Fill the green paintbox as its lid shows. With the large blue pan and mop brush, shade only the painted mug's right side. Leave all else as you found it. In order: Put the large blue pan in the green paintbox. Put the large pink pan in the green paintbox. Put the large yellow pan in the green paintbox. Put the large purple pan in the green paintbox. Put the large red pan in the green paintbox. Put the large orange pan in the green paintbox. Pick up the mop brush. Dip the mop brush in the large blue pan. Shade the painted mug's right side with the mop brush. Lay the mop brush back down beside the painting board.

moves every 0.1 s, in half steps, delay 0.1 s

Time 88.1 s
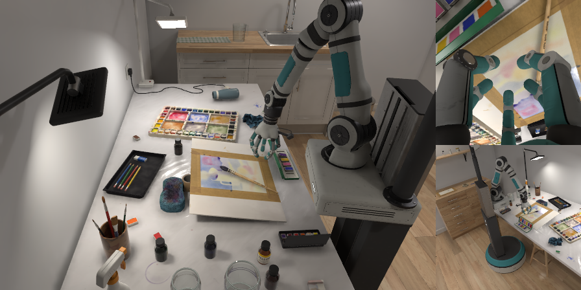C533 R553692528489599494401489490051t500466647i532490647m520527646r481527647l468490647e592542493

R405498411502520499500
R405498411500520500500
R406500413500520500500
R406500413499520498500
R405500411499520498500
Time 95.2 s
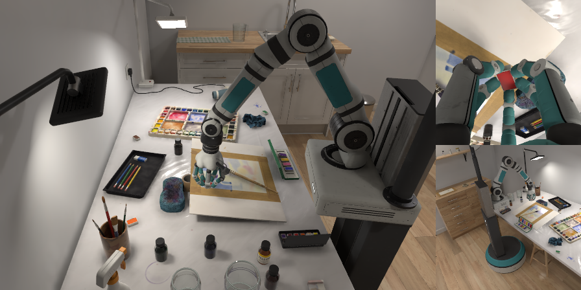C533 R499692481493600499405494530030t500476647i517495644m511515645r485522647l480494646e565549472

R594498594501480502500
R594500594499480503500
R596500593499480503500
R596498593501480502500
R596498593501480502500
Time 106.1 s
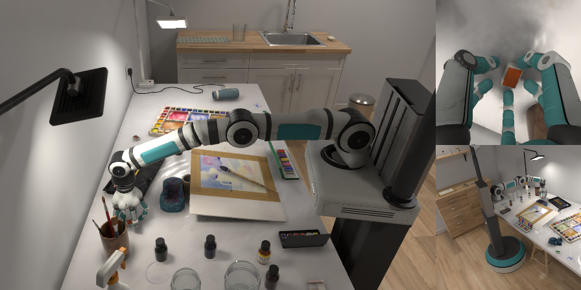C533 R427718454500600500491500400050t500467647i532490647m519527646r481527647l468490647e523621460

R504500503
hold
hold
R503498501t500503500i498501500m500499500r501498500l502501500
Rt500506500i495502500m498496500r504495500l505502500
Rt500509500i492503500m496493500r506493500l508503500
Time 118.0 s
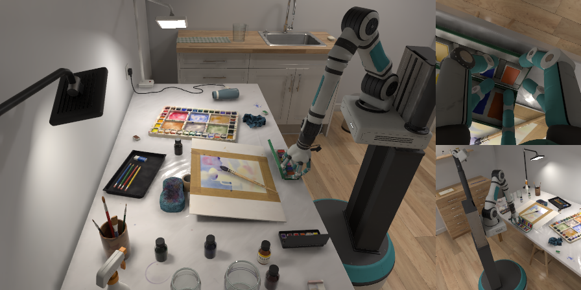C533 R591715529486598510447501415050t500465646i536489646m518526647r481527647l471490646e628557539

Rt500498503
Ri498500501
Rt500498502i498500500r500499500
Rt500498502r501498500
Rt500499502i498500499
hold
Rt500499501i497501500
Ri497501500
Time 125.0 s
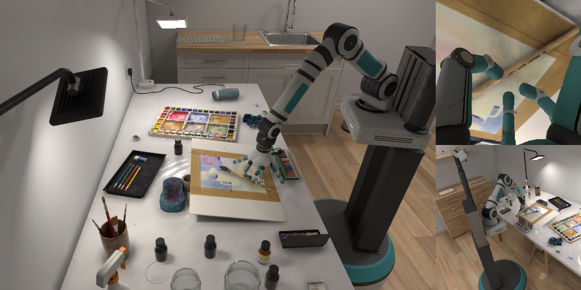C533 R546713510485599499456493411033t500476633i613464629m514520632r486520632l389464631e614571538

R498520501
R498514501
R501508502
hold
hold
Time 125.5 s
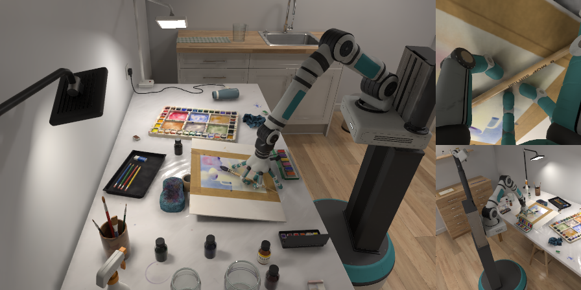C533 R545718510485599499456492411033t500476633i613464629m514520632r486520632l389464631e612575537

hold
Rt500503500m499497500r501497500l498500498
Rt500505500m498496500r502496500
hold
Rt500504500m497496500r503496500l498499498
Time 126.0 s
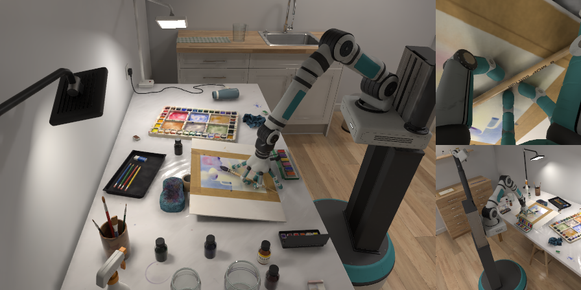C533 R545718510485599499456492411025t500480632i613464629m512517632r487517632l390465632e612575537

Rt500504500m497496500r503496500
Rt500504500m497496500
Rt500504500m497496500r503496500
Rt500505500m497496500r503496500
Rt500505500m497496500r503496500
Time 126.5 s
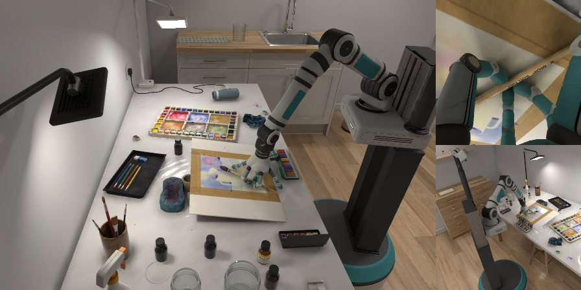C533 R545718510485599499456492411014t500485632i613464629m509512633r491512633l389464631e612575537

Rt500505500m497496500r503496500
Rt500501499m499499499r501499499
Rt500504496i496501504m498496496r503496496l501500501
Rt500508492i494501505m496493493r504493493l504501504
Rr505493493l507502506
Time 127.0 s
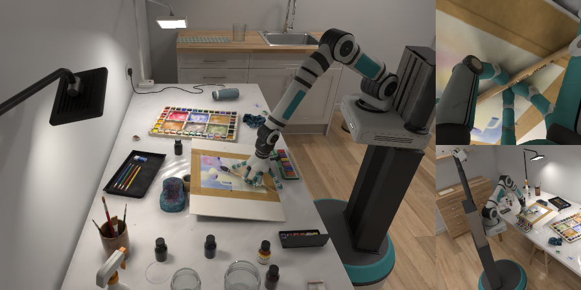C533 R545718510485599499456492411009t500488632i612464630m507510632r493510632l389464631e612575537

Rt500509493i494502505m495493494l507502506
Rt500508494i494502505r504493495l506502505
Ri494502505m496494495l507502505
Ri494502504
Ri494502504
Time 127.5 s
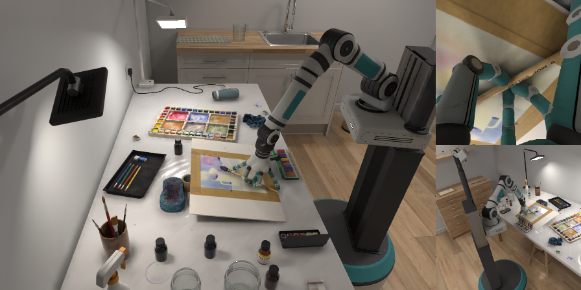C533 R545718510485599499456493411008t500489631i604466636m507510631r493510632l395466636e612575537

R501488502t500509493i494502504m495493494r505493494l506502504
R501468502i494502504r505492494
R510456501494506497500i494502504l506502504
R529456502484516488500i493502504l506502504
R544460505477524481500
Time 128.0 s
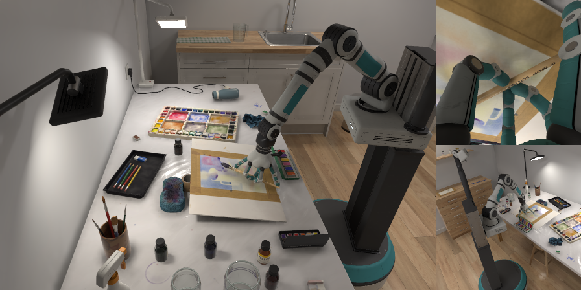C533 R548711510488599495450490414007t500489631i597468641m506510631r493510632l403468641e615569539

R551464505474528478500
R555460503471532477500i496501502r504492494
R558446504468532477500
R560434505468532477500
R560428505468532477500i497501501m496492495
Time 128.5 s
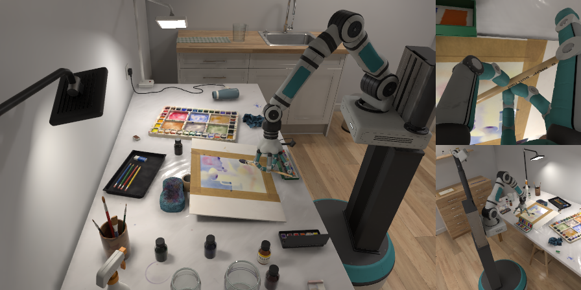C533 R562700510502596473428483433007t500489631i591470644m506510631r493510632l406469643e620561547

R560426505470532476500
R559426506470532476500
R558428504468532477500
R559432503468532477500
R560434505470532476500
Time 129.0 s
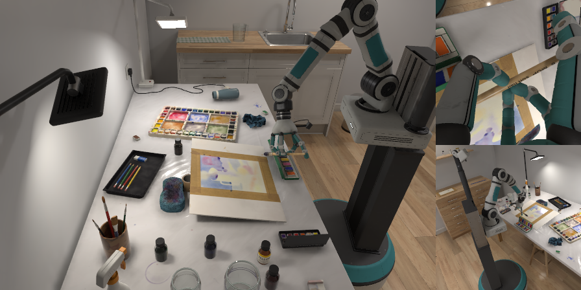C533 R578680510509583445408486464007t500488631i589471645m506509632r493509632l406469643e633549557

R559438506470532476500
R553460504472528479500
R546496504476524482500
R532532503483516487500
R514556501
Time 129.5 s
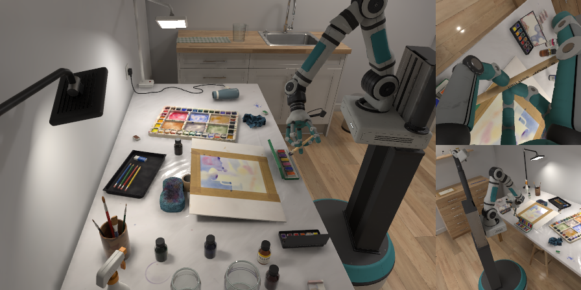C533 R591671510506566425400499492007t500488631i589471645m506509632r493509632l406469643e642543563

R504562502497500499500
R502554503
R502536503
hold
Rm497492494r504492493
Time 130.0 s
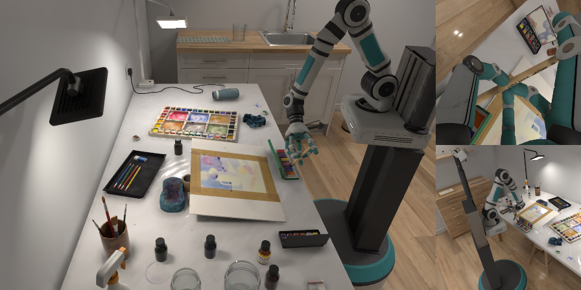C533 R592684510506564423400501493007t500488631i589471645m506509632r493509632l406469643e629551563

hold
R503498501
hold
R503500501
R503508501499498503500
R501516502500496504500
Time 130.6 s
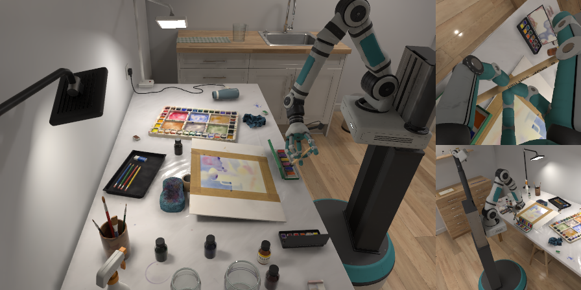C533 R592684510506564423400501493007t500488631i589471645m506509631r493509632l406469643e629551563

R500516500
R498512497
R489506497
R481502499
R487498501m498492495
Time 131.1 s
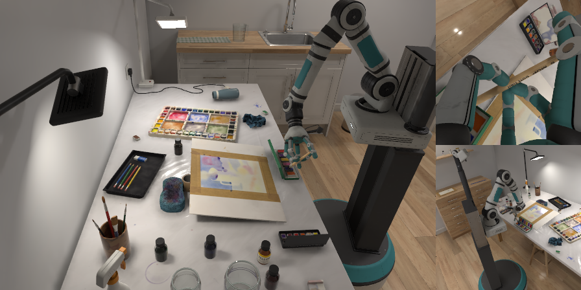C533 R591688510506564424400499491007t500488631i589471645m506509631r493509632l406469643e625554562

hold
R513498502499500503500
R524498502
R529498502
R527498503
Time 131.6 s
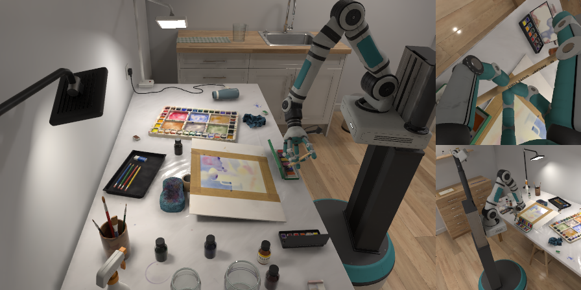C533 R591688510506564423400498491007t500488631i589471645m506509631r493509632l406469643e625554562

R517498502
R505498501
R491498500
R479498500
R475498500
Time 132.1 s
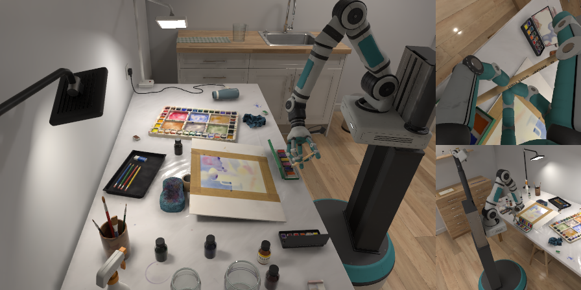C533 R593688510506564423400498491007t500488631i589471645m506509631r493509632l406469643e626553562

R478498501m498492495r503491493
R487498501
R498498501500500500500
R513498502
R524498502
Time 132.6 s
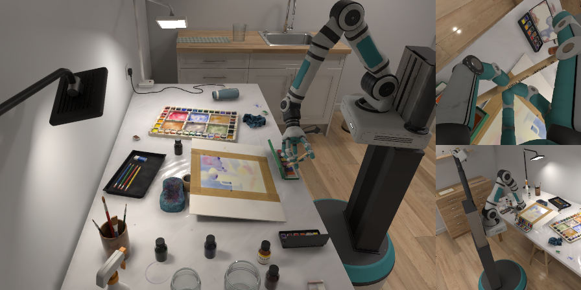C533 R589688509506564423400498491007t500488631i589471645m506509631r493509632l406469643e624554562

R529498502
R527498503
R518498503
R505498501
R489498501
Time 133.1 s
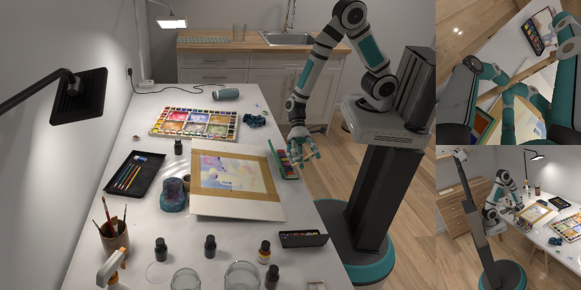C533 R594688510506564424400498491007t500488631i589471645m506509631r493509632l406469643e626553562

R479498500
R477498499
R478498498
R487498501
R499498503
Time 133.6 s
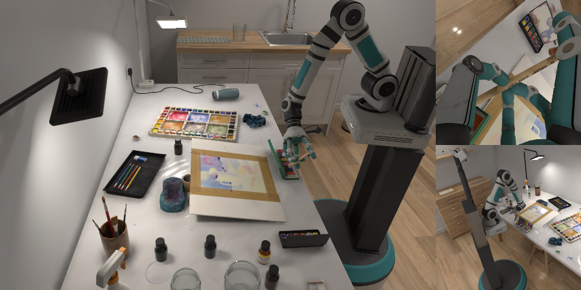C533 R589688509506564424400498491007t500488632i589471645m506509631r493509632l406469643e624554562

R513498502
R523498503
R527498503
R527498503t500510493m499492495
R517498502
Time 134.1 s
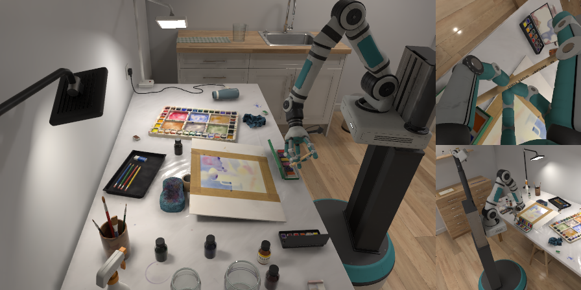C533 R592688510506564423400498491007t500488632i589471645m506509631r493509632l406469643e625553562

hold
R491498500
R479498500
R475498500
R478498501
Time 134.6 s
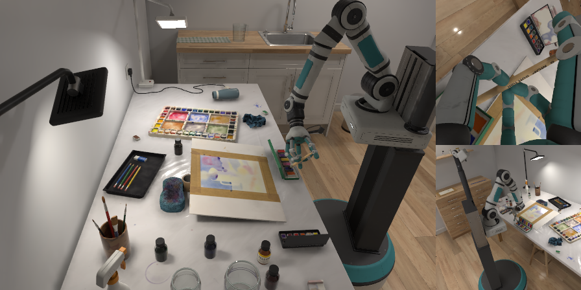C533 R592688510506564424400498491007t500488632i589471645m507509631r493509632l406469643e625553562

R488498500
R498498501
R513498502
R523498503
R529498502
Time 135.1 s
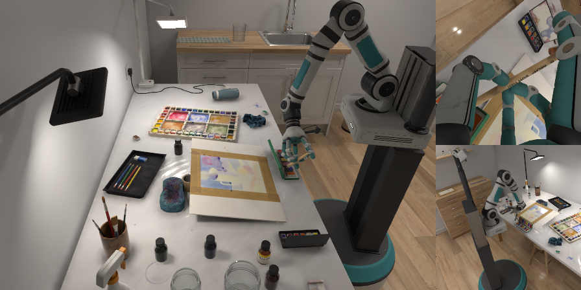C533 R589688509506564424400498491007t500488632i589471645m507509631r493509632l406469643e625554562

R529498502
R518498503
R504498502
R489498501
R479498500
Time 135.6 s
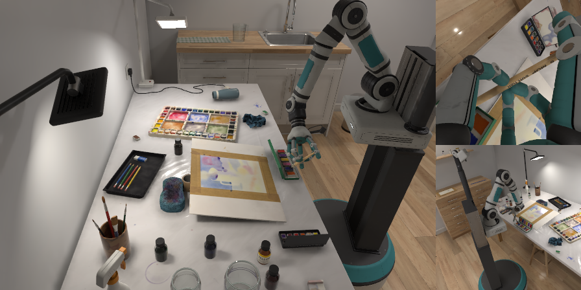C533 R594688510506564424400498491007t500488632i589471645m507509631r493509632l406469643e626553562

R477498499
R479498500
R487498501
R498498501t500511492m500492496r502491494
R513498502
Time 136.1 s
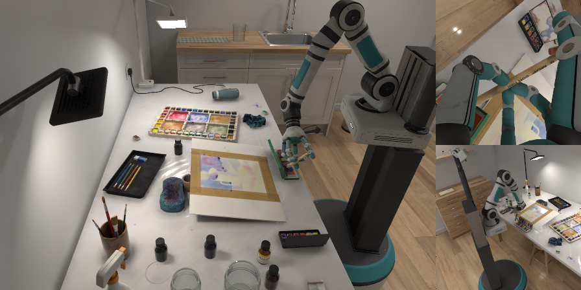C533 R588688509506564424400498491007t500488632i589471645m507509631r493509632l406469643e624554562

R524498502
R527498503
R527498503
R517498502
R505498501
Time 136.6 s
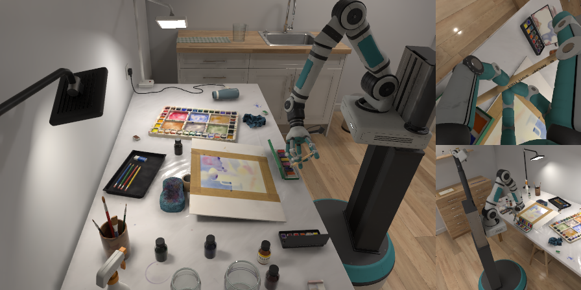C533 R594688510506564423400498491007t500488632i589471645m507509632r493509632l406469643e626553562

R491498500
R479498500
R475498500
R478498501
R489498501
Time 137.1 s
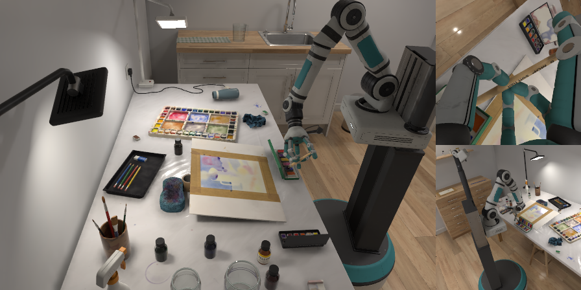C533 R590688509506564423400498491007t500488632i589471645m507509632r493509632l406469643e625554562

hold
R513498502
R522498502
R517498502
hold
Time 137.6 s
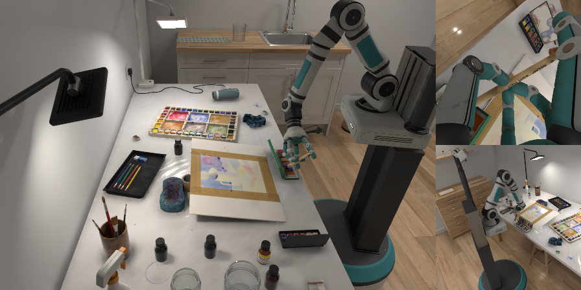C533 R591688509506564423400498491007t500488632i589471645m507509632r493509632l406469643e625554562

hold
hold
R501478502
R503456501
R504432502
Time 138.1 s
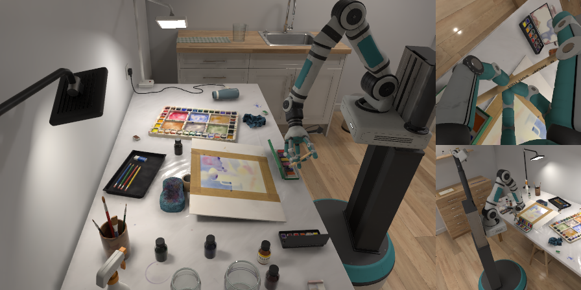C533 R591687509506564423400498491007t500488632i589471645m507509632r493509632l406469643e626553562

R498416501
R477416497
R456430491
R428470486499500498500
R407506482
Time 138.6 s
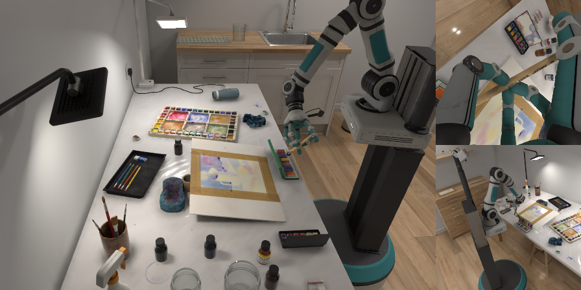C533 R586667508506564424400498491007t500488632i589471645m507509632r493509632l406469643e641544563

R400524481
R400526481
R401524480498502501500
R401522480
R402522482498502501500
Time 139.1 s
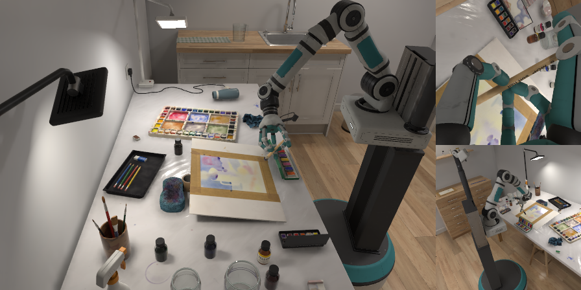C533 R559672502507564423400499491007t500488632i589471645m507509632r493509632l406469643e622556560

R405524483
R418520485
R433518488500502500500
R457520493
R477524497498502501500t500511491m499492495r501491495
